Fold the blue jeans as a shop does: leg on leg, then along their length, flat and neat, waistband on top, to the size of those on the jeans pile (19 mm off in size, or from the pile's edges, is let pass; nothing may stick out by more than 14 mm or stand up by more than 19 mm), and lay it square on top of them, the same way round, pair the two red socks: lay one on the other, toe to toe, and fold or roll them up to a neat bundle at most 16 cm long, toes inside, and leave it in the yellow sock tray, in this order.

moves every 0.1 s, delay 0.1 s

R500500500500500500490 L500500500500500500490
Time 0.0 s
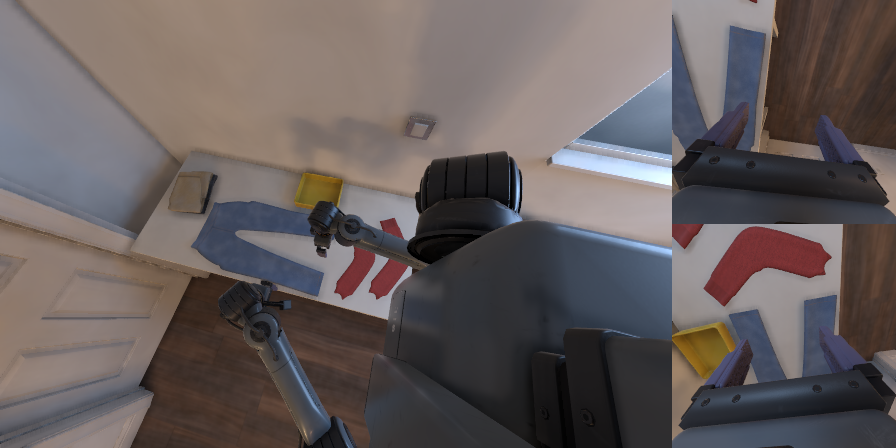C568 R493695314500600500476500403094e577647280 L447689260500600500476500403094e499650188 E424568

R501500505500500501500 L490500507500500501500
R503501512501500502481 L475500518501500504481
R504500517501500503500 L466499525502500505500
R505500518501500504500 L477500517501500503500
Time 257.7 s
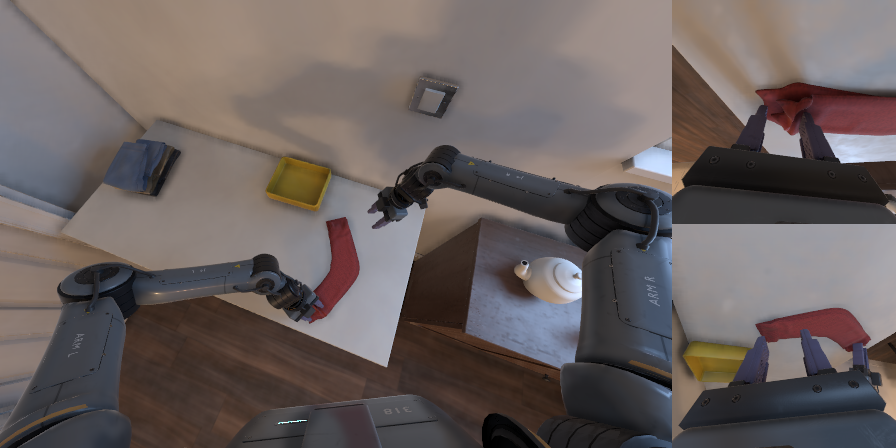C569 R533677323461592492521500402046e611582284 L483706252531593478568495573047e395610259 E495569

R511498484 L500503500
R511498484499500501500 L500502500
R510498484499500502500 L500501500500500500493
R510498484 L501501501
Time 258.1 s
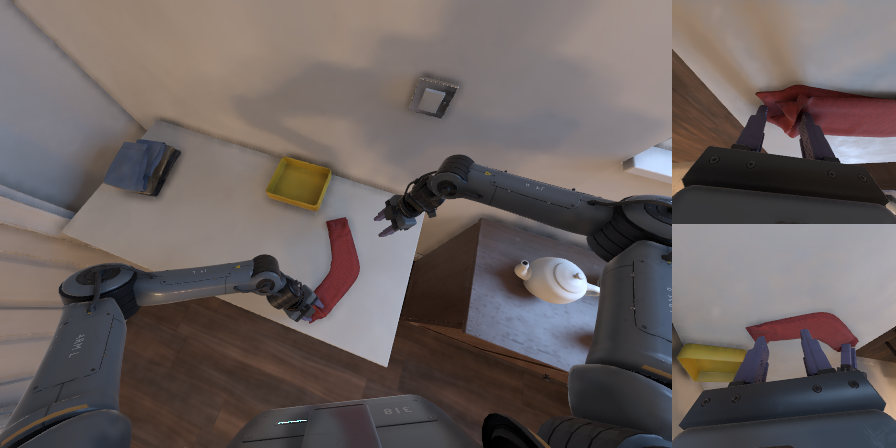C569 R538676315459591491521500402046e618582279 L483706252531592478568494573046e395610259 E495569

R510498484500500501500 L502501502500500500487
R510499483 L502501502
R511499483499500501500 L503501502500500500487
R510498484 L502501502
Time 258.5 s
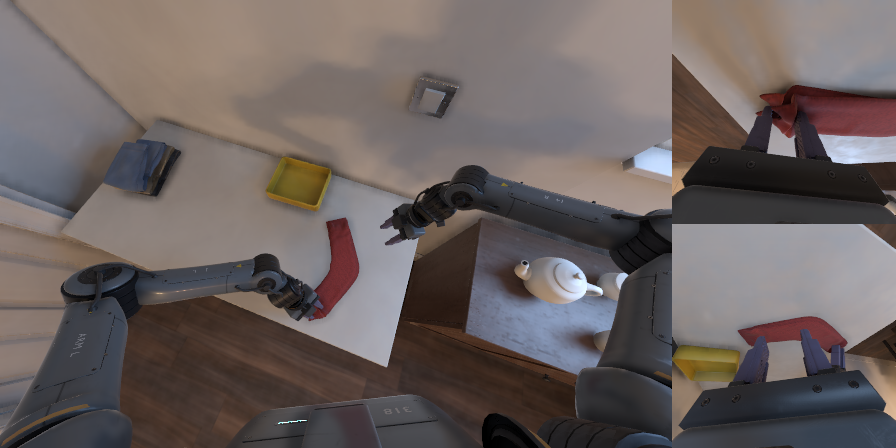C569 R542675308458590491521500402046e625582273 L484706252531592478568494573029e395611259 E495569

R510498484500500501500 L502501502500500500493
R511498484500500502500e513495486 L503501502
R511498484 L503501502500500500495
R510498484 L503501503
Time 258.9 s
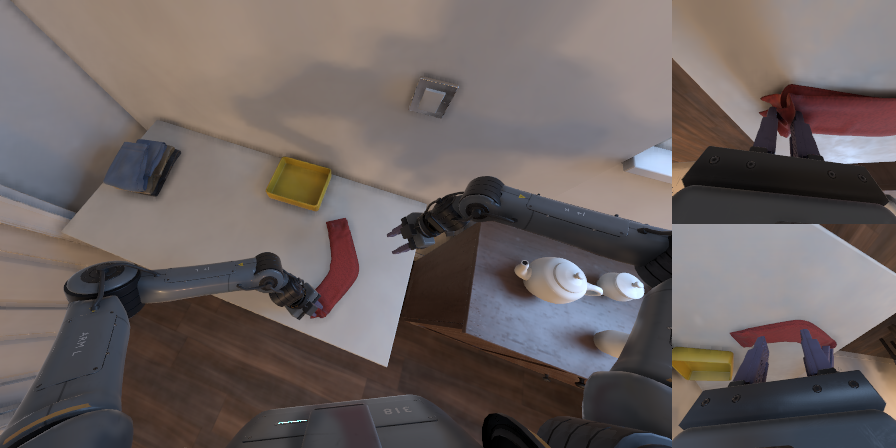C569 R547674301456589491521500402046e631581267 L485706253531592478568494573017e396611260 E495569

R510499483499500501500 L502501502500500501494
R511498484 L502501502
R510498485500500501500 L502501502500500500497
R505499491 L502501502
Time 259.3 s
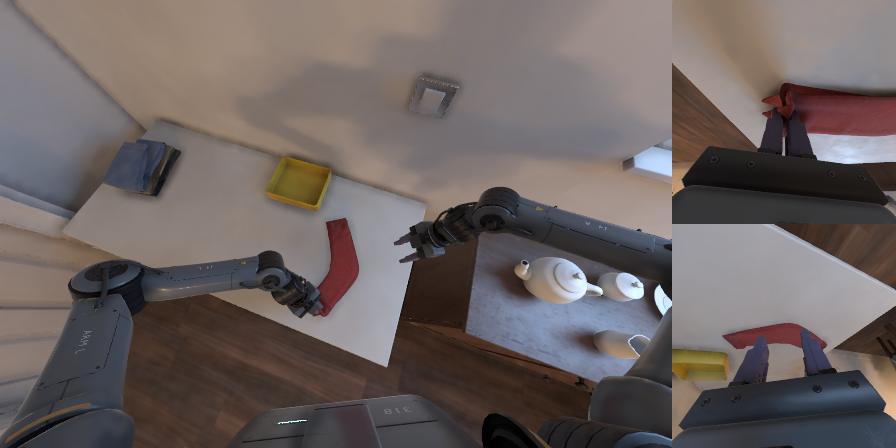C569 R552673294455589490520500402046e636579260 L486706254531593478568495573008e397611261 E495569

R502500497 L501501502500500500497
L501501502
R500500500
hold
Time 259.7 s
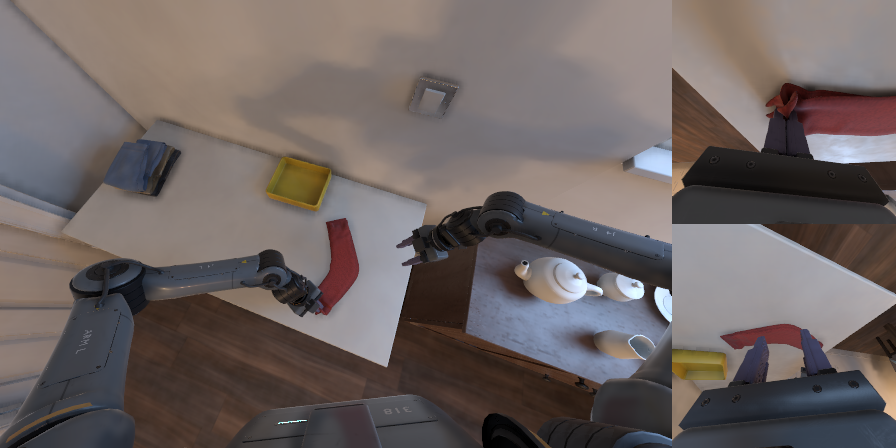C569 R553673292454588491520500402046e637579257 L486706255531593478568494573006e398611261 E495569

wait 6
L500500499
L500498499e501497503
L501496500
L501492501
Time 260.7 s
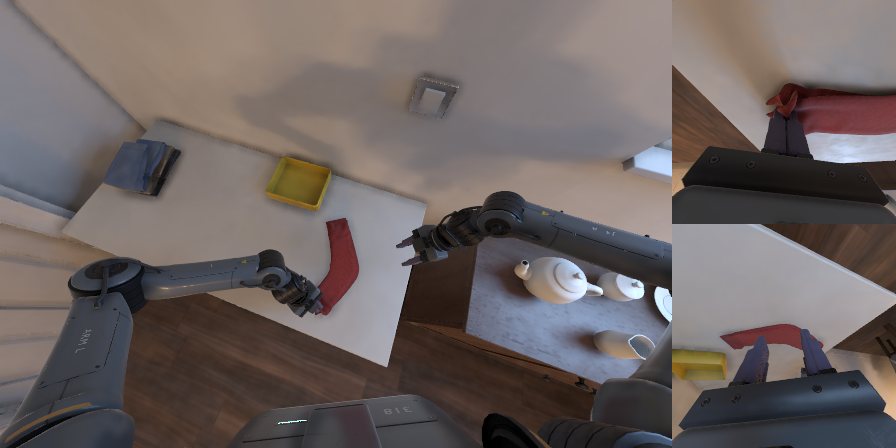C569 R553673292454588490521500402046e637579258 L486705255531593478568494573006e398610261 E495569

L501488502
L500485503
L501485503
L501485503
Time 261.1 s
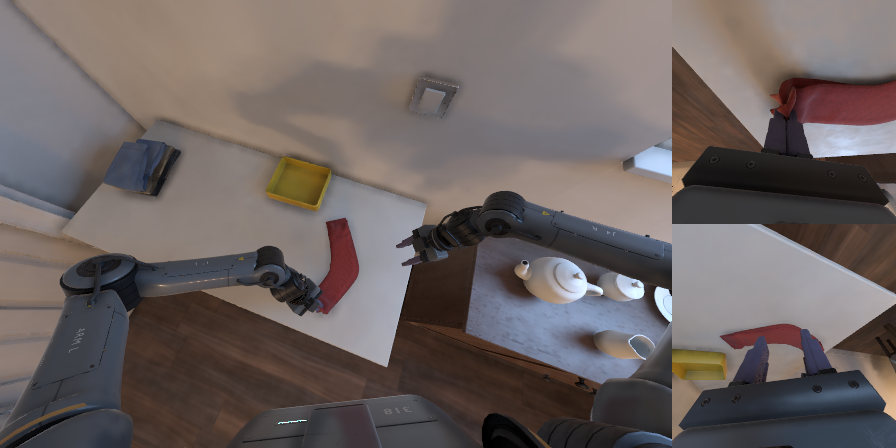C569 R553673292454588491521500402046e637579257 L487700256531593479568494573006e397608263 E495569

L501488503
hold
L500499500
hold
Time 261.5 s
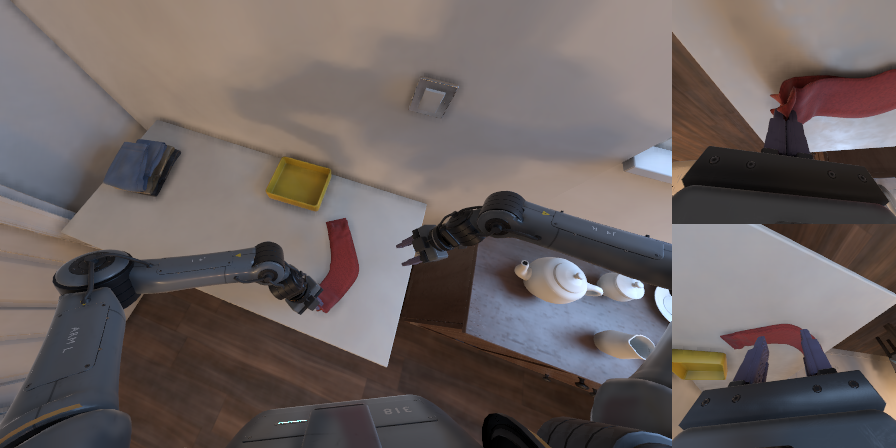C569 R553673292454588491520500402046e637579257 L487696257531593478568494573006e397605264 E495569

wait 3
L501496502499499500500
L502491505498497500500
L502489507497497500500
L502489507497497500500
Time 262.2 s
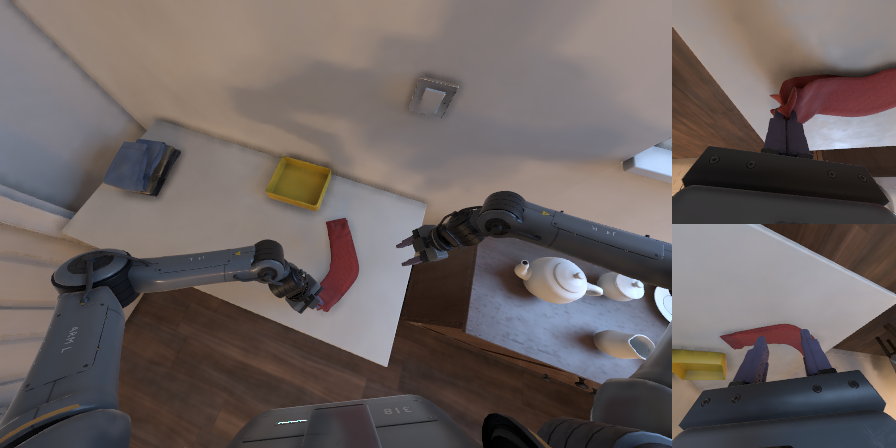C569 R553673292454588491521500402046e637579258 L487694258531592478566496575006e397605264 E495569

L502489507497497500500
L503488507497497500500
L503488509497496500500
L503488511496496500500
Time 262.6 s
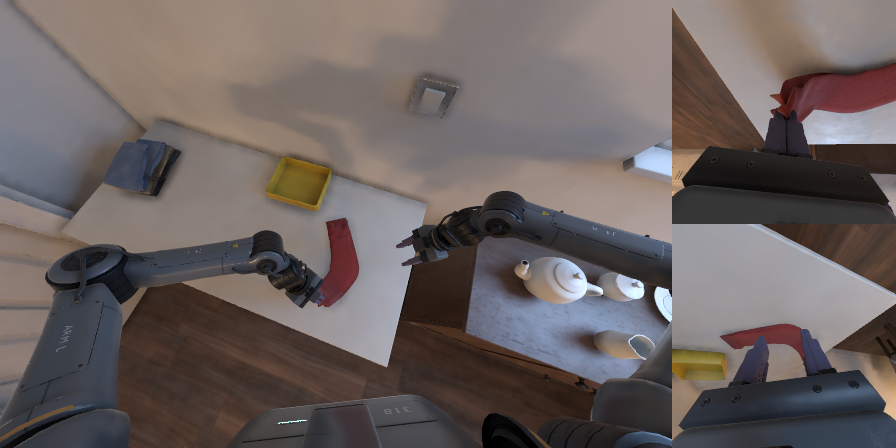C569 R553673292454588491521500402046e637579258 L488689261533591475563499578006e397602266 E495569

L503488511496496500500
L504488512496496500500
L504489513496496500500
L504489514496496500500
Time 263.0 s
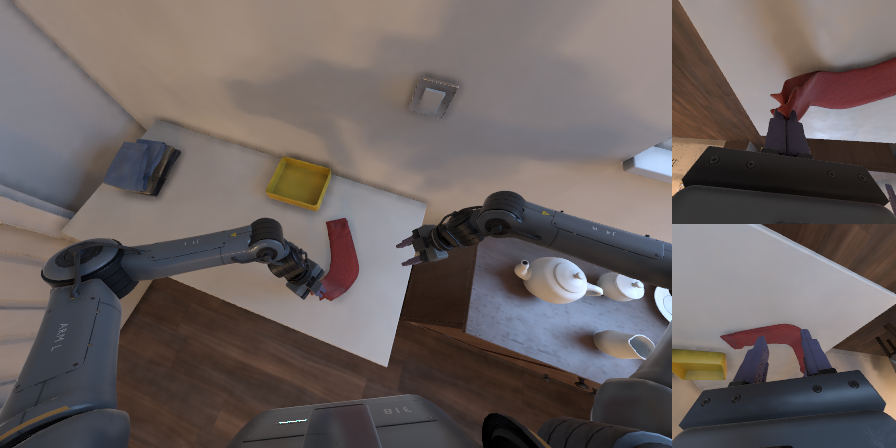C569 R553673292454588491521500402046e637579258 L490683266534590472558504582006e398600268 E495569

L504489515496495499500
L505490515496495499500
L505491516497495500500e506494506
L505492517497495500500e507493507
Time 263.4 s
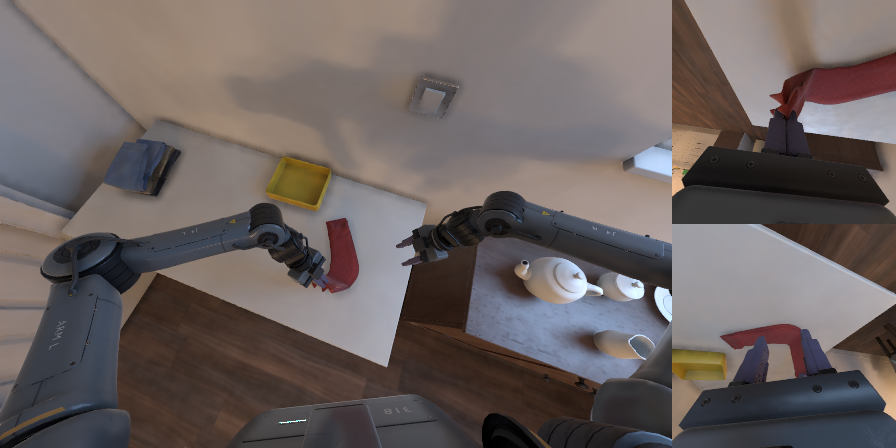C569 R553673292454588491521500402046e637579258 L492679272537587469552508585006e400598270 E495569

L505493518496495500500
L505494518496495500500
L505495518496495500500
L506496519497495500500
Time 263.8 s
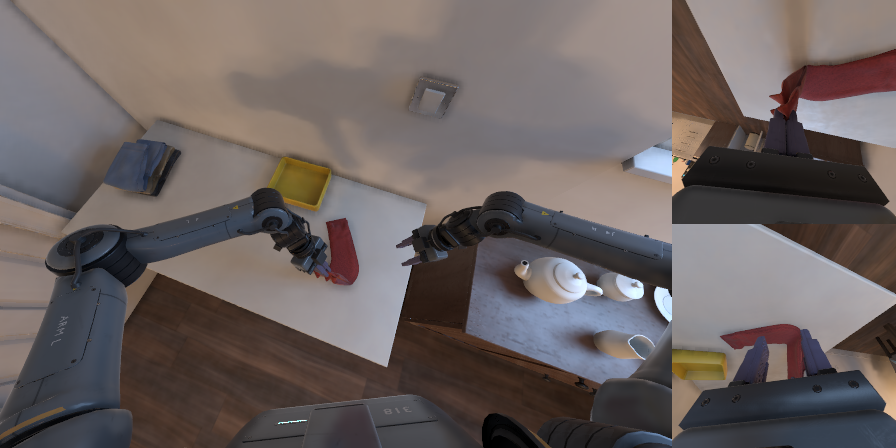C569 R553673292454588491521500402046e637579258 L494676280540586467545513588006e403596272 E495569

L506497520497495500500
L506498519496495500500
L505500519496495501500
L505501519497495501500
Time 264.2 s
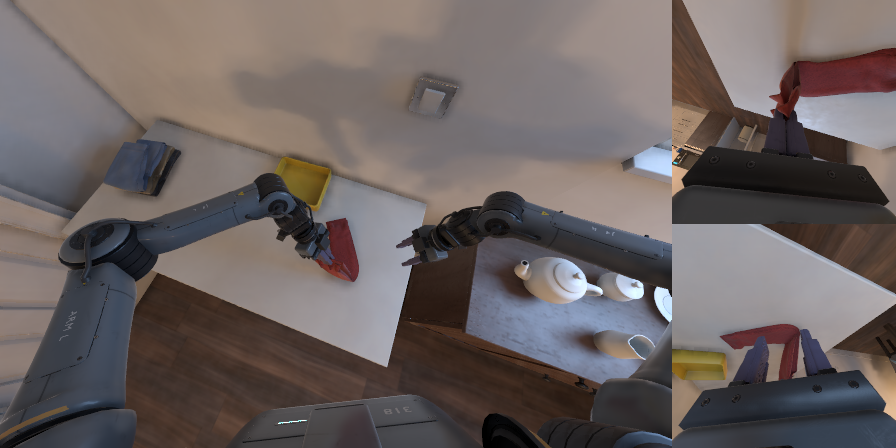C569 R553673292454588491521500402046e637579258 L497674289542584465538519590006e408595275 E495569

L506502519497495501500
L506503519497495501500
L506504518497495501500
L505505518498494501500
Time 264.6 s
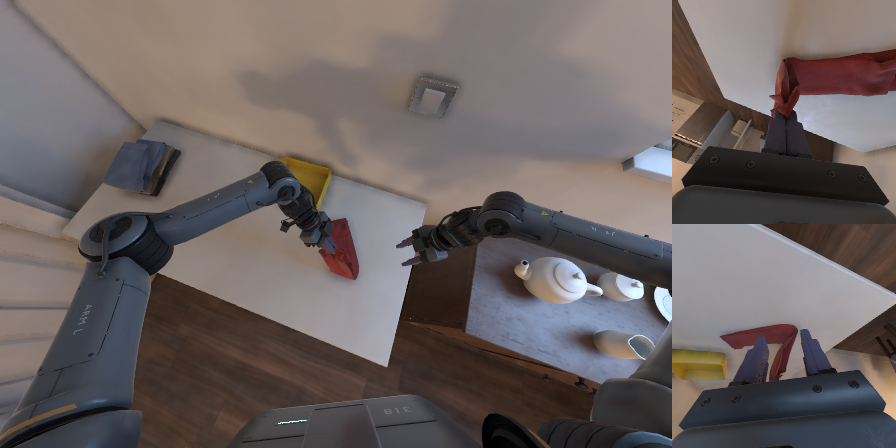C569 R553673292454588491521500402046e637579258 L499675298544582464531524592006e414595278 E495569

L504507517499494501490
L505508517500494501500
L505508516500493501500
L505509515500493501500
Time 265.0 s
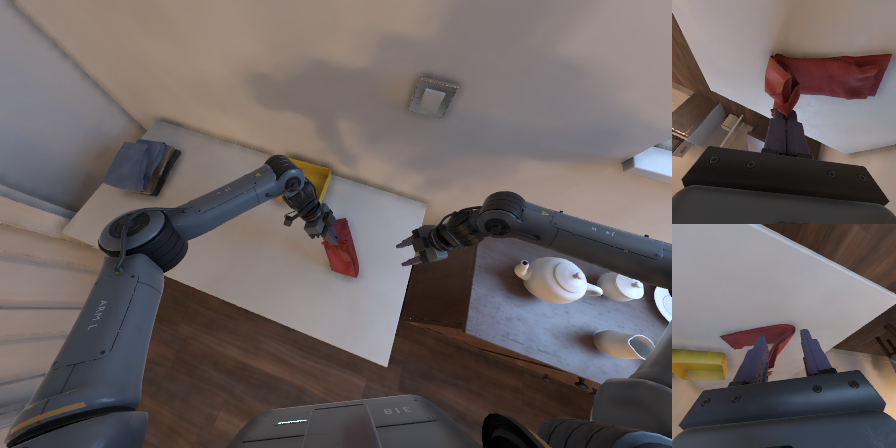C569 R553673292454588491521500402046e637579258 L501678305546582466523527594005e420596280 E495569

L504510515500493502500
L504510514500494502500
L503511513500494501500
L503511512500494501500
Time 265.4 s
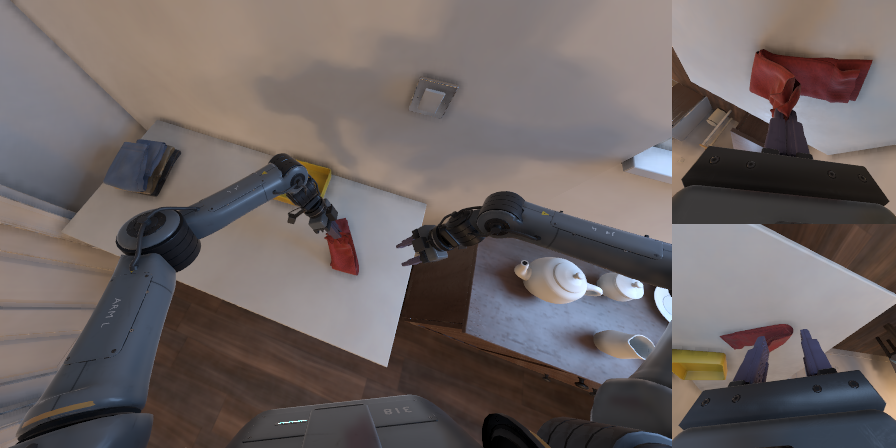C569 R553673292454588491521500402046e637579258 L503682312547583470512527595005e425598280 E495569

L503511511501494502500
L504511510501495502500
L503512508500495502500
L502512507500495502500
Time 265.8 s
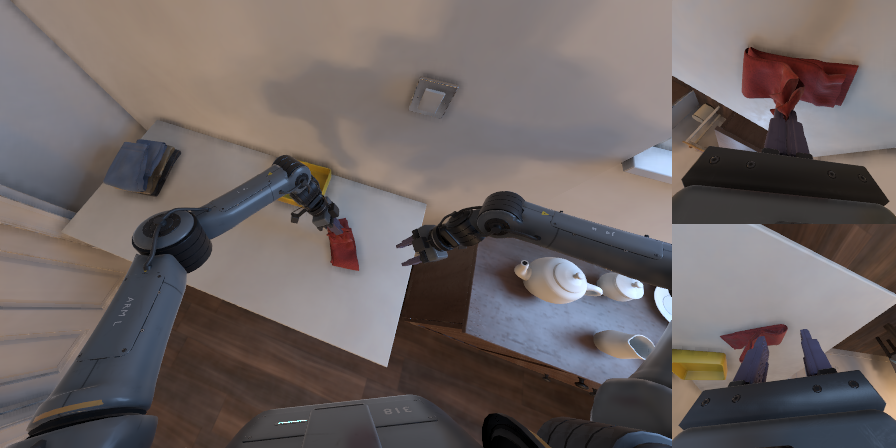C569 R553673292454588491521500402046e637579258 L505687317547584474504527596005e430600281 E495569

L502511507500496501500
L501510507500496501500
L502509506500496501500
L501508504500496501500
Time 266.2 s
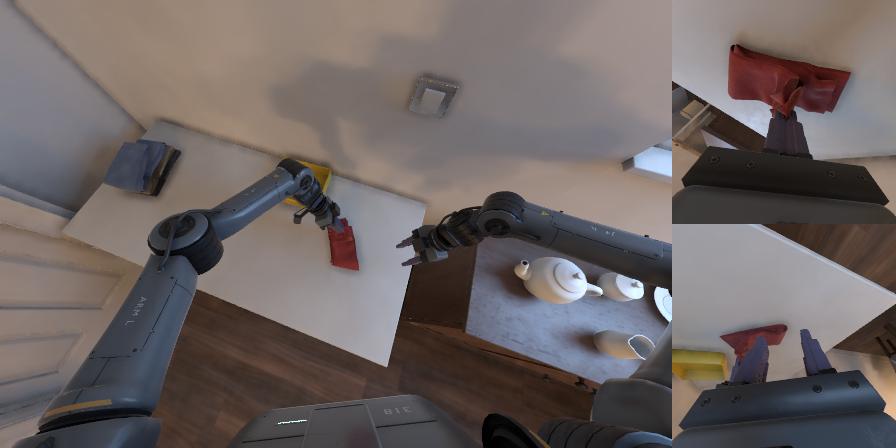C569 R553673292454588491521500402046e637579258 L506692320547585477497527596005e434602280 E495569

L501505502
hold
hold
hold
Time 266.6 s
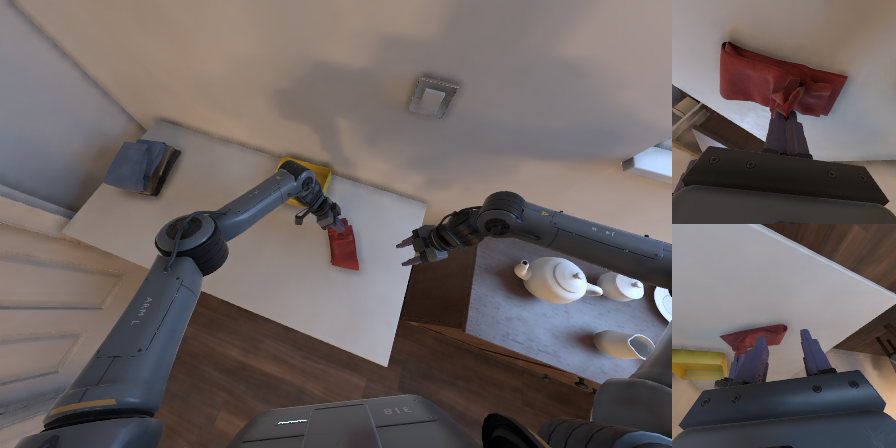C569 R553673292454588491521500402046e637579258 L506694321547585479493527596005e436603280 E495569

L500503503
L500506506
L500506506
L500506505
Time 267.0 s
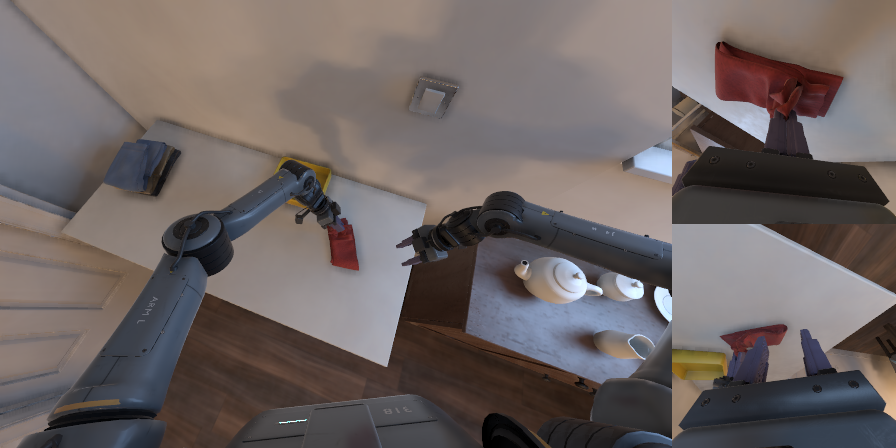C569 R553673292454588491520500402046e637579258 L506696323547585479493528596005e439603280 E495569

L500506505
L500506504
L500506503
L500506502
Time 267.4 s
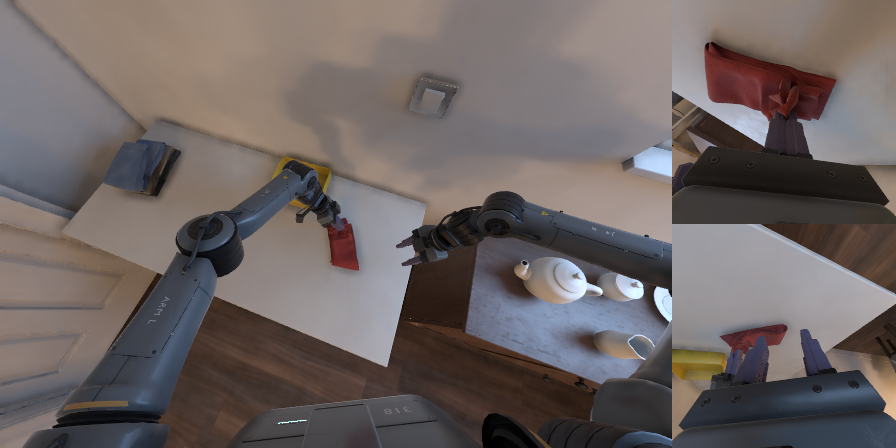C569 R553673292454588491521500402046e637579258 L506699325547585479493528596005e444603280 E495569

L499505501
L500505501
L500505501
L500505501500500500510
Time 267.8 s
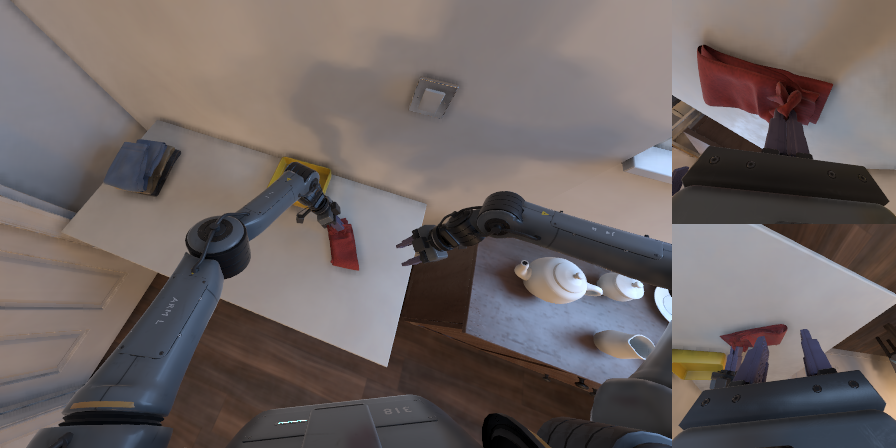C569 R553673292454588491521500402046e637579258 L506701325547585479493527596005e447604280 E495569

L500503501500500500507
L500500500
hold
L499500500500500500505
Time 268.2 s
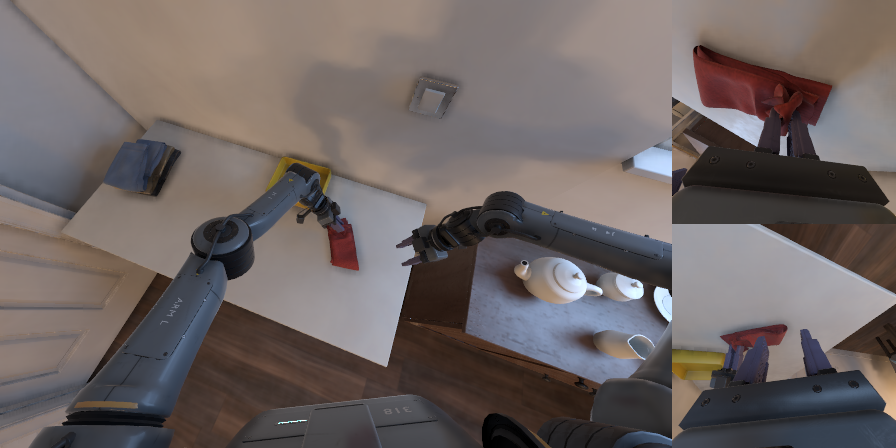C569 R553673292454588491521500402046e637579258 L506702325547585479494527596015e449604279 E495569

L501499500
L501498500500500500514
hold
hold
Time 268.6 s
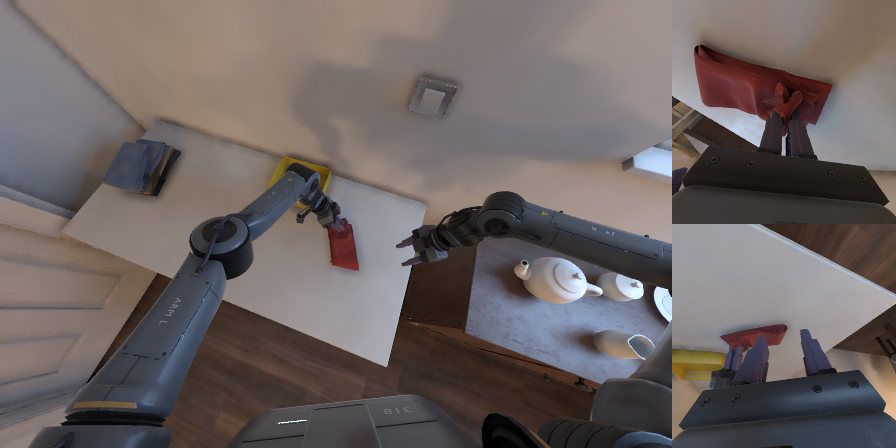C569 R553673292454588491521500402046e637579258 L506702325547585479494527596013e449604279 E495569

hold
hold
hold
L499496501
L498492502
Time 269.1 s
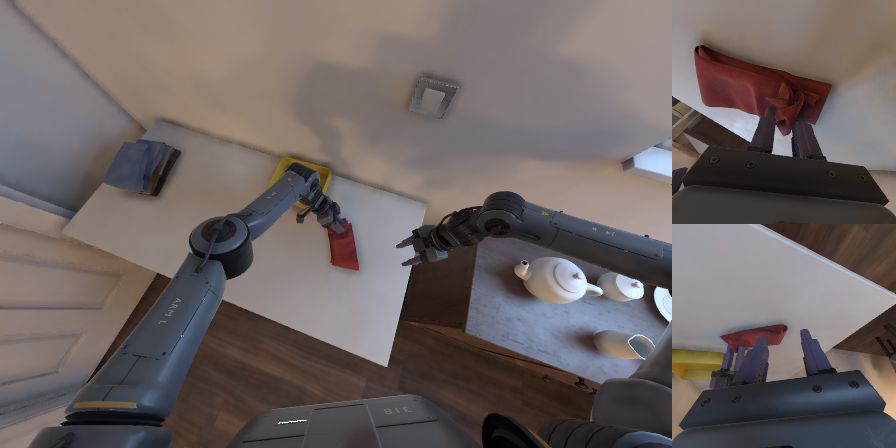C569 R553673292454588491521500402046e637579258 L506701325547585479494527596026e449604279 E495569

L496491503
L495491502
L494490502
L493489502
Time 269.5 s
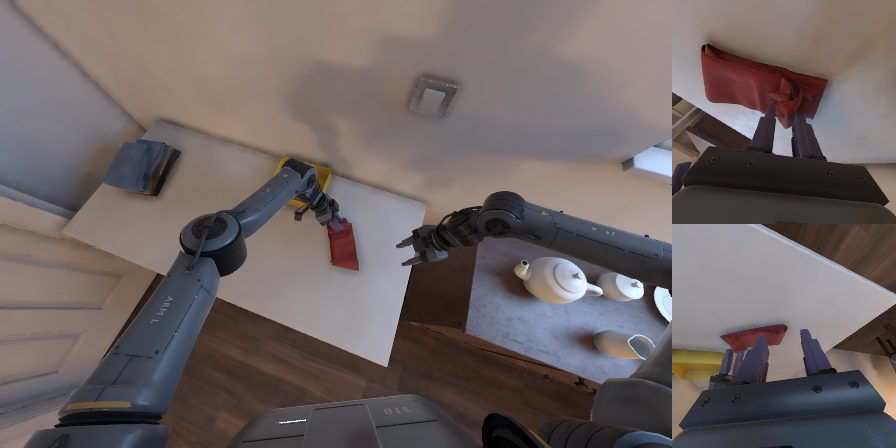C569 R553673292454588491521500402046e637579258 L504698326547585479493527596026e445602280 E495569

L492489503
L492488503500500500503
L491487501502501500503
L489487499504502500504
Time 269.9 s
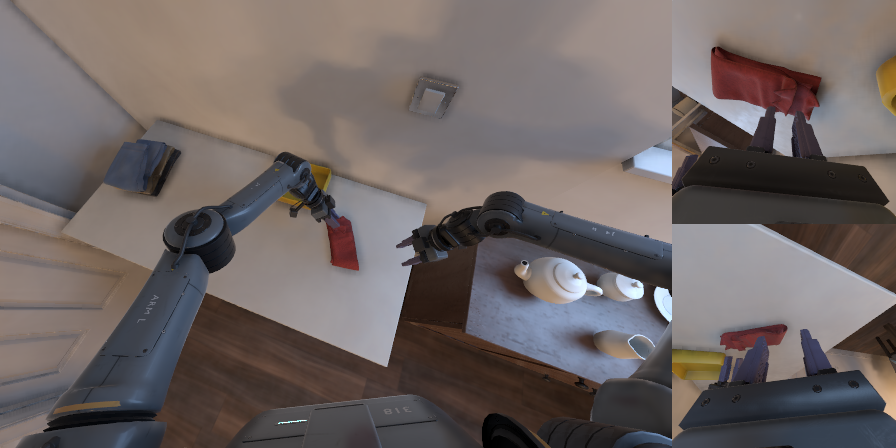C569 R553673292454588491520500402046e637579258 L501693328547586479493527596026e440600281 E495569

L485485497504502499500
L483483495505502499506e461493496
L481483493505502500500e461491494
L480484491505502500508
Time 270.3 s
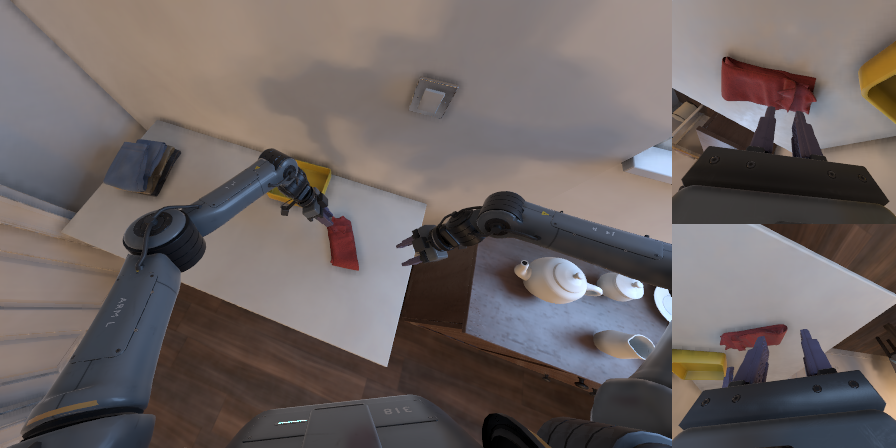C569 R553673292454588491520500402046e637579258 L495686326547587484496520598026e424598280 E495569

L480485491505502499500
L479486491504502499509
L478487490504503499500
L478488489504503499500
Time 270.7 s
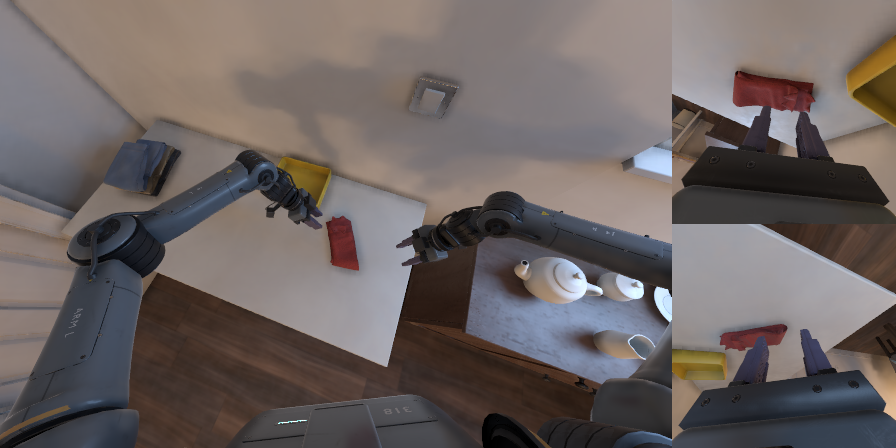C569 R553673292454588491521500402046e637579258 L486679322547588489499513599037e408595276 E495569

L477489488503503499500
L476490487503503499505
L474490486504503498500
L473491485504503498500
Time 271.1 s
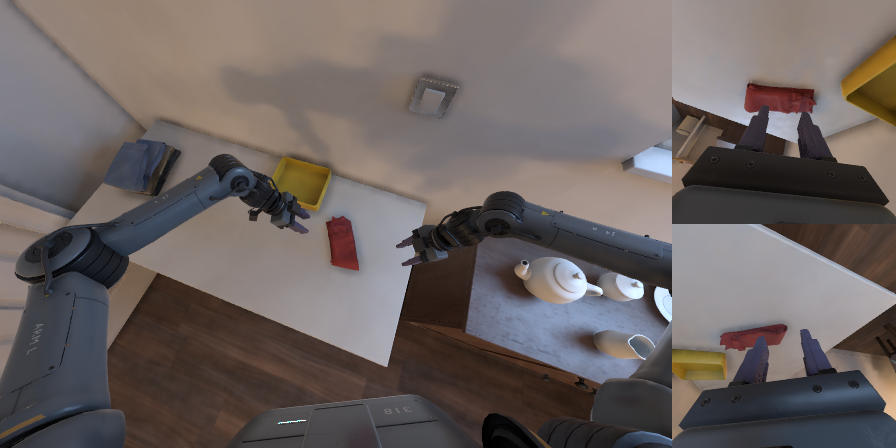C569 R553673292454588491521500402046e637579258 L475674317548587492504507600042e395592269 E495569

L472492483503503499500
L474493484503503499500
L484496490
L495499497500500500503
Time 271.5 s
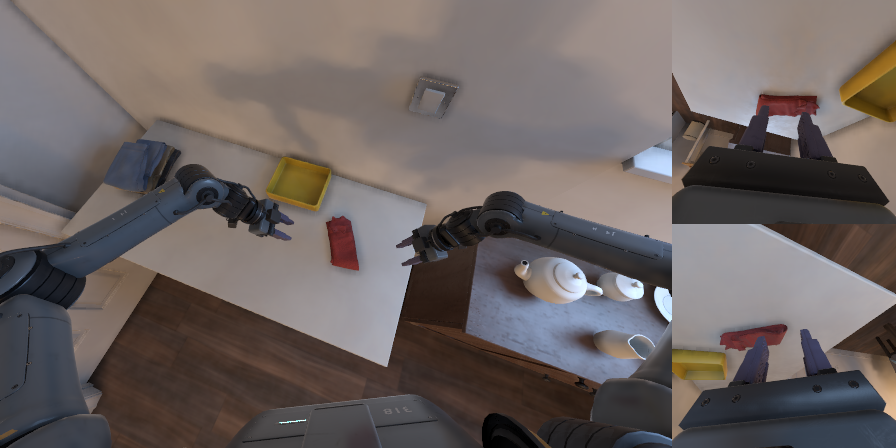C569 R553673292454588491521500402046e637579258 L463670310549587495509500600042e383590259 E495569

L501500501500500500500
hold
hold
hold
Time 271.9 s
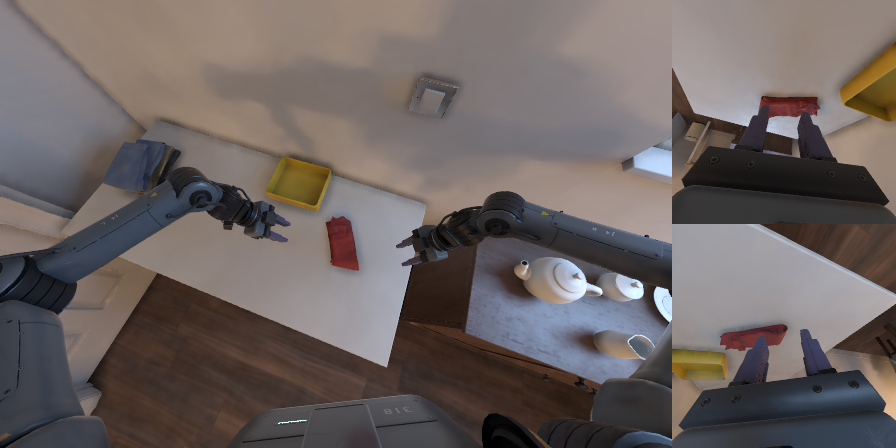C569 R553673292454588491520500402046e637579258 L462670309550587496509500600044e382590258 E495569

L500500500
hold
hold
R489502511500500499497
R478504522500501497495
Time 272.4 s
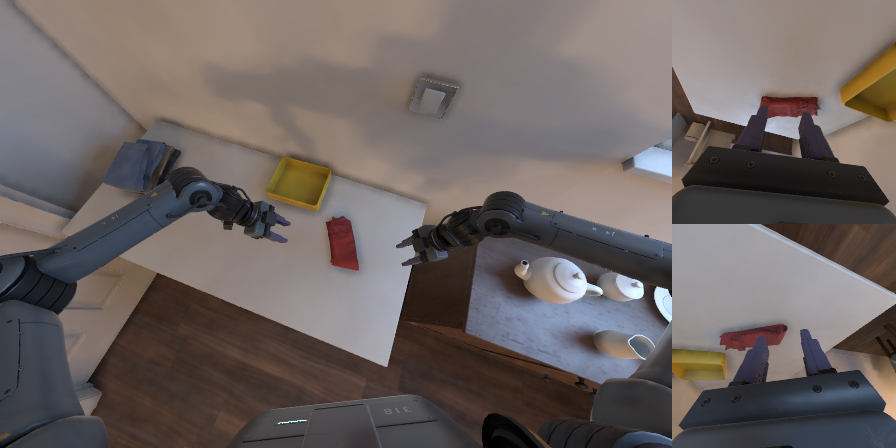C569 R552674293455589490520500402046e637579258 L462670309550587495509500600045e381590258 E495569

R473505526501501496500
R475505525501501496500
R477506523501501496500
R476507523501501496500e472504526
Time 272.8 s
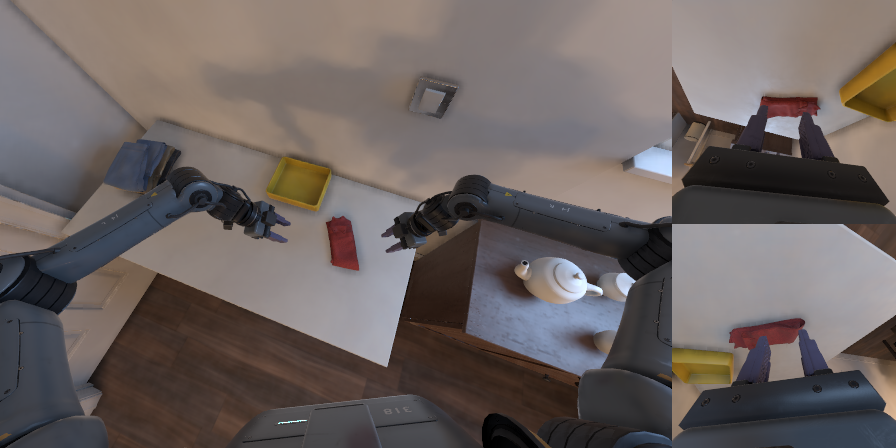C569 R541676304459591492519499402041e627582270 L462670309550587495509500600045e382590258 E495569

R476508522501502497500e471502525
R477508521501502497496e472502522
R478509520501501496500e471504520
R478509520501501496500e470506518
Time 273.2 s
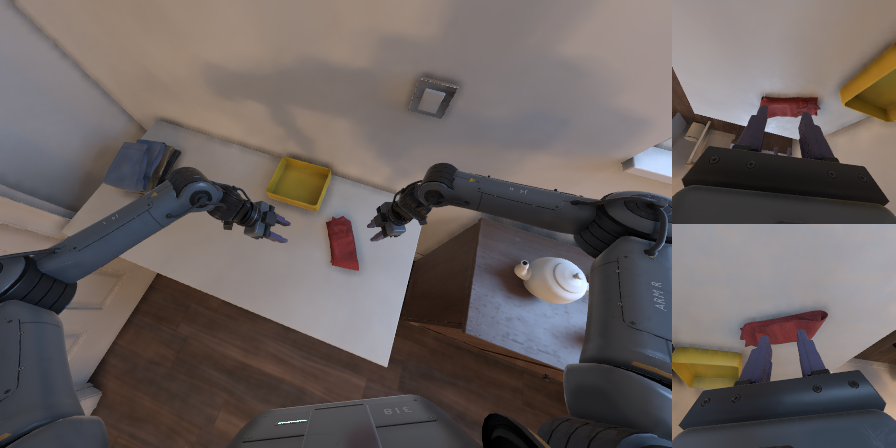C569 R530679313464593493517500401037e614583281 L462670309550587495509500600045e382589258 E495569

R478509519501501496500
R478509518501501496500
R477510518501501496500
R477511518501500496500
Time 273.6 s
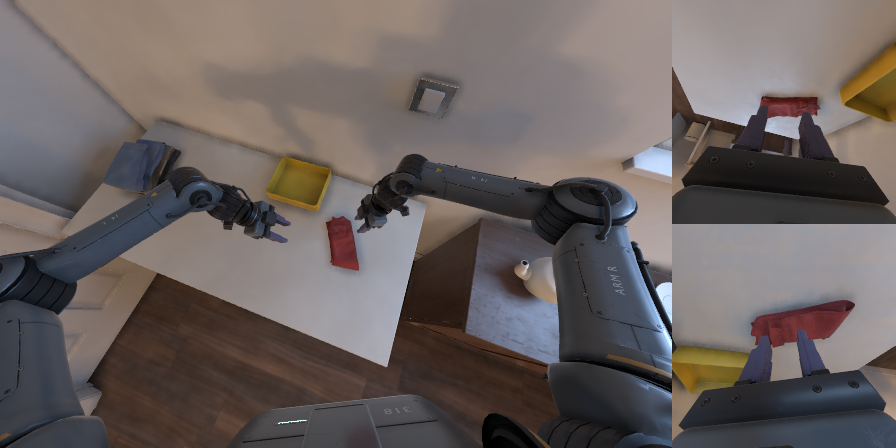C569 R520684322470595495516500401037e600586289 L462670309550587495509500600045e382590258 E495569

R476512519501500496500
R476513519501500495500
R477514517501500495500
R480514515501500496500
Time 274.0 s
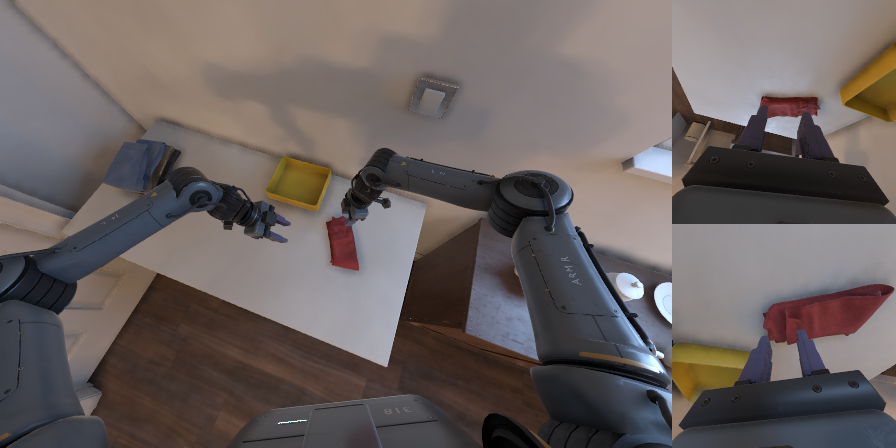C569 R509689330477597496516499401037e582589294 L462670309550587495509500600045e382590258 E495569

R485514511501500496500
R490513508502500496500
R495513504501500497500
R498513501
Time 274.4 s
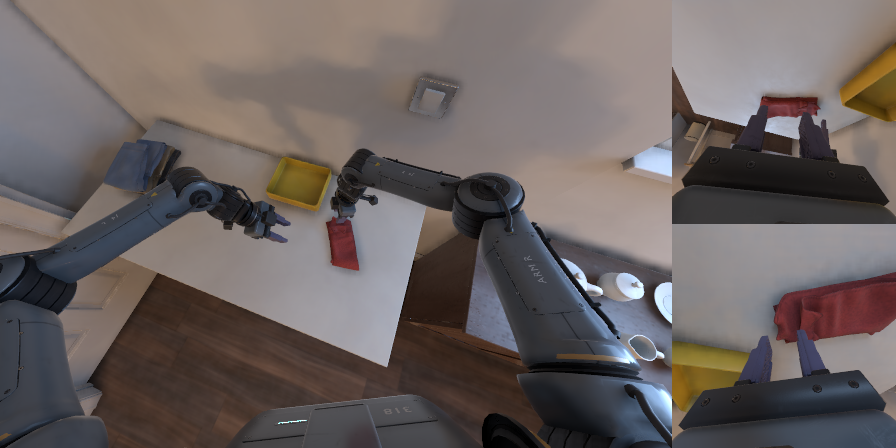C569 R503696335482598497516500401037e567592295 L462670309549587495509500600045e382590258 E495569

R499513501
R499512501
R499510500
R500508500
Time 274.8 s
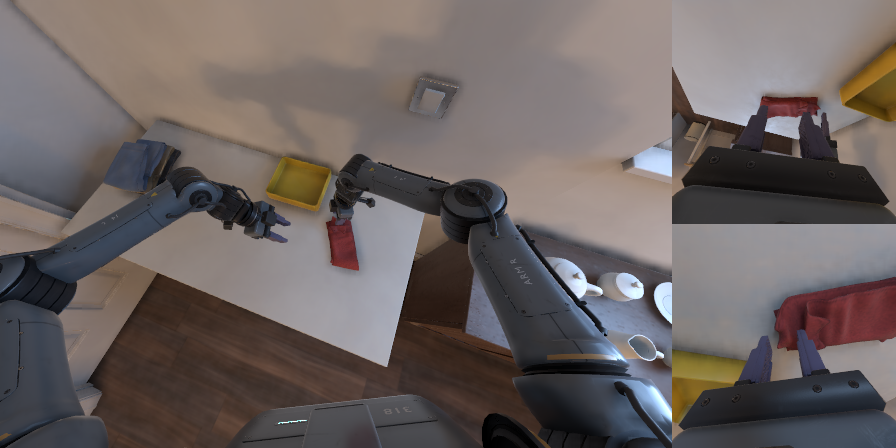C569 R503701335483598497516500401037e563595294 L462670309550587495509500600045e382590258 E495569

R501507500
R500506500
R500505500
R500504500
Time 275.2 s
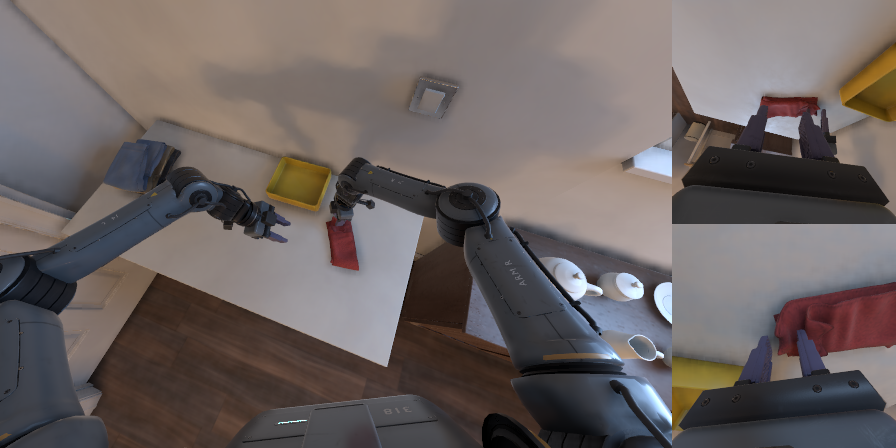C569 R503704335483598497516500401037e561597293 L462670309550587495509500600045e382590258 E495569

hold
R500500499500500500493
hold
R501500498500500500487
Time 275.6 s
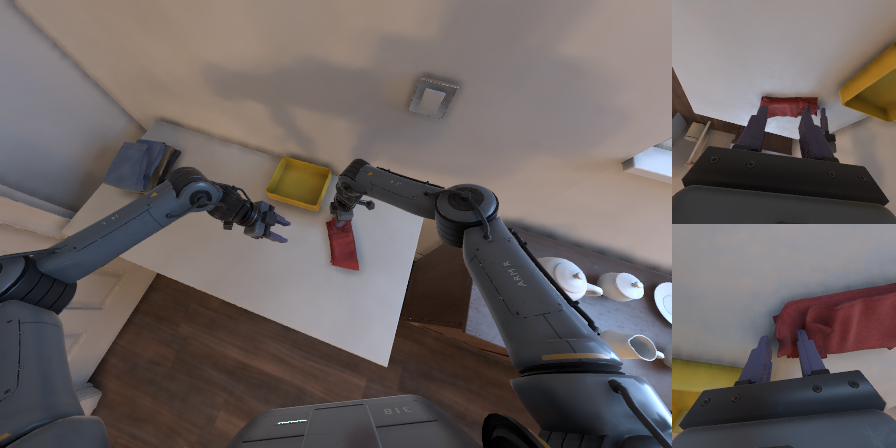C569 R503705335483598497516500401037e561598293 L462670309550587495509500600045e382590258 E495569

R500500496
R500500496500500500493
R501500497
R501500497500500500494
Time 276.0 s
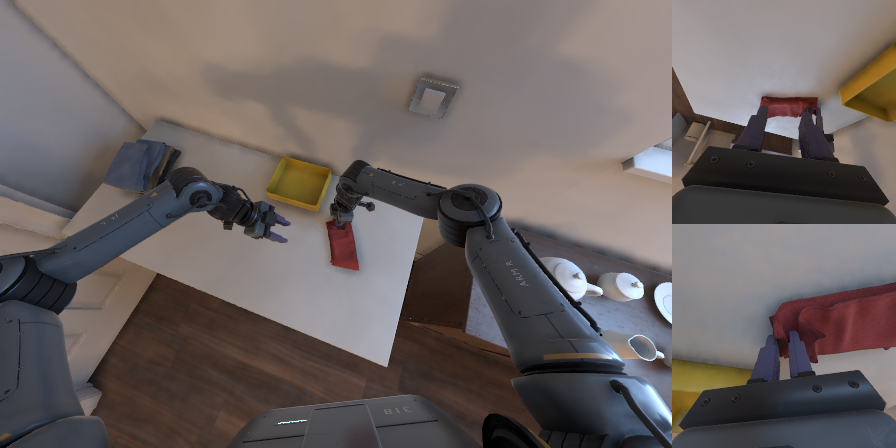C569 R503705333483598497516500401018e562598293 L462670309550587495509500600045e382590258 E495569

R501500497
R501500497500500500496
R500500496
R500500497
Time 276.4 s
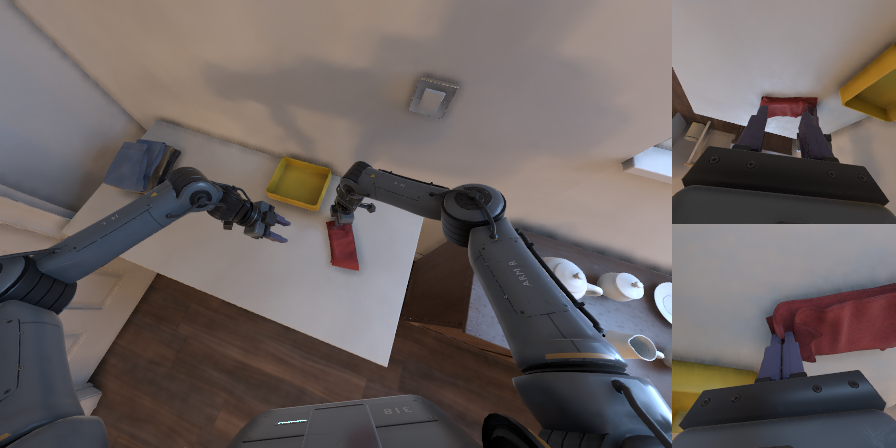C569 R503705332483598497516500401006e564598293 L462670309550587495509500600045e382590258 E495569

hold
hold
R500500499500500500495
hold
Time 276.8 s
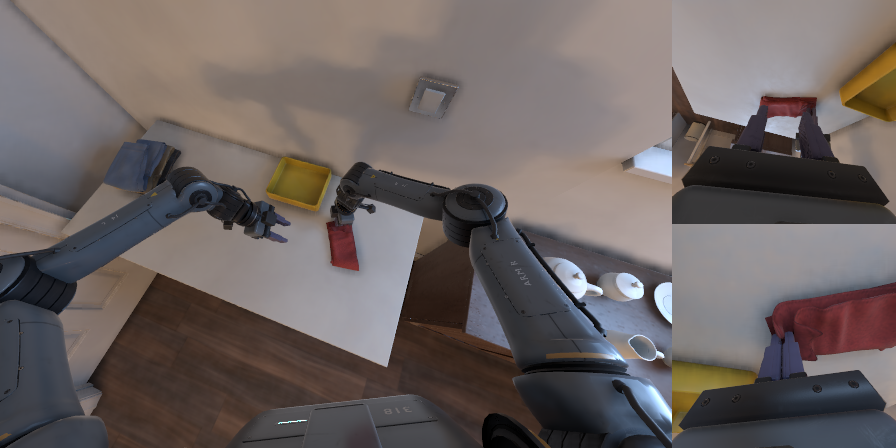C569 R503705332483598497516500401004e565598293 L462670309550587496509500600045e382590258 E495569

hold
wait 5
R501497500503501500500
R501494500506501501500e516493502
R502493499507501501500
